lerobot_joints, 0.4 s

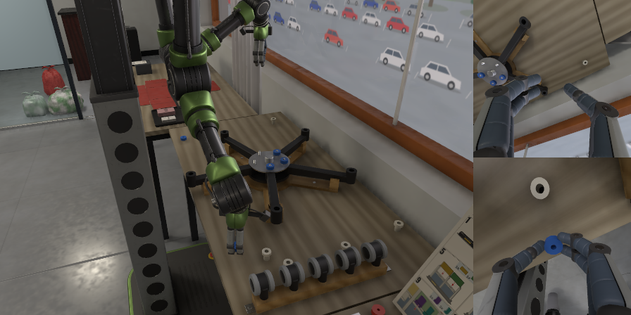R joints 86 -21 86 19 -102 28, 122 -349 56, -1 2 -100, -44 -90 -1, 19, tips 0 -18 145, 12 17 146, -12 19 147. L joints 4 -3 124 -30 -92 -139, 451 301 362, 0 0 -100, 58 81 0, 36, tips 0 27 146, 12 -26 146, -12 -26 147. Torso joints 797. Base. Camera -85 -1026 740, 26 83 -50, 95 -32 -3
{"right_j1.pos": 86.5, "right_j2.pos": -21.0, "right_j3.pos": 86.4, "right_j4.pos": 18.7, "right_j5.pos": -101.8, "right_j6.pos": 28.1, "right_grip.pos": 15, "right_thumb_x.pos": 0.0, "right_thumb_y.pos": -17.9, "right_thumb_z.pos": 145.0, "right_index_x.pos": 11.5, "right_index_y.pos": 16.6, "right_index_z.pos": 146.2, "right_middle_x.pos": -11.5, "right_middle_y.pos": 19.2, "right_middle_z.pos": 146.9, "left_j1.pos": 3.9, "left_j2.pos": -3.3, "left_j3.pos": 124.3, "left_j4.pos": -29.8, "left_j5.pos": -92.5, "left_j6.pos": -138.5, "left_grip.pos": 28, "left_thumb_x.pos": 0.0, "left_thumb_y.pos": 27.1, "left_thumb_z.pos": 145.5, "left_index_x.pos": 11.5, "left_index_y.pos": -25.5, "left_index_z.pos": 146.2, "left_middle_x.pos": -11.5, "left_middle_y.pos": -26.1, "left_middle_z.pos": 146.8, "t1.pos": 796.7, "forward.pos": 0.0, "left.pos": 0.0, "turn_left.pos": 0.0}

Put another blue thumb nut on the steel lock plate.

{"right_j1.pos": 59.5, "right_j2.pos": -20.3, "right_j3.pos": 81.9, "right_j4.pos": 15.1, "right_j5.pos": -106.4, "right_j6.pos": 26.2, "right_grip.pos": 3, "right_thumb_x.pos": 0.0, "right_thumb_y.pos": -6.0, "right_thumb_z.pos": 141.0, "right_index_x.pos": 11.5, "right_index_y.pos": 7.7, "right_index_z.pos": 143.2, "right_middle_x.pos": -11.5, "right_middle_y.pos": 7.1, "right_middle_z.pos": 142.9, "left_j1.pos": 3.9, "left_j2.pos": -3.3, "left_j3.pos": 124.3, "left_j4.pos": -29.8, "left_j5.pos": -92.5, "left_j6.pos": -138.5, "left_grip.pos": 29, "left_thumb_x.pos": 0.0, "left_thumb_y.pos": 27.9, "left_thumb_z.pos": 145.0, "left_index_x.pos": 11.5, "left_index_y.pos": -25.9, "left_index_z.pos": 146.3, "left_middle_x.pos": -11.5, "left_middle_y.pos": -26.0, "left_middle_z.pos": 146.8, "t1.pos": 796.7, "forward.pos": -0.2, "left.pos": -0.1, "turn_left.pos": 0.0}
